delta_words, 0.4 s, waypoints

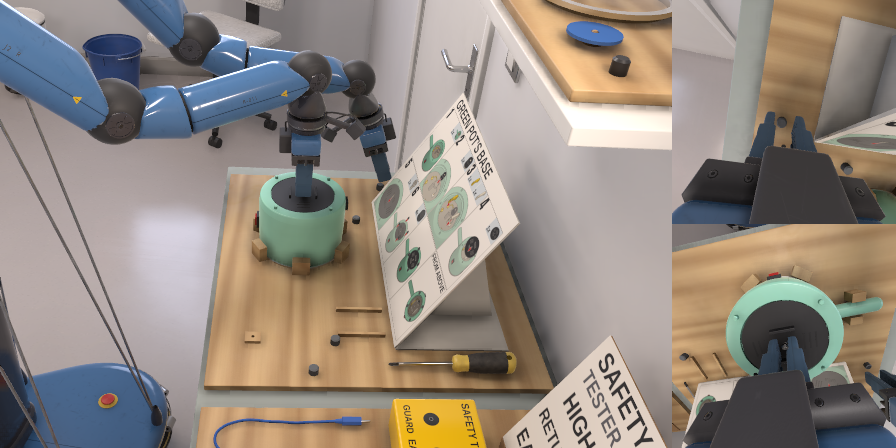R -7 727 1106, 0 100 0, -5 0 100, 12. L 160 811 1312, 34 94 2, 5 1 -100, 25. Base. Camera 870, 4 59 81, 100 -7 0

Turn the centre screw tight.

R down 2 tipaway 0 close 12 L right 0 tipaway 0 B500499500
